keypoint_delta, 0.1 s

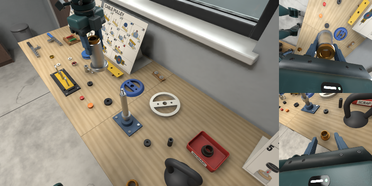R -45 577 79, 15 57 81, 98 1 -19, 57. L -169 317 502, -1 100 0, 54 1 84, 50. Base. Camera 654, -2 75 66, 100 3 0

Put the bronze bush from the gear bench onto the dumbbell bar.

R498515511 L500496499494499492506499510
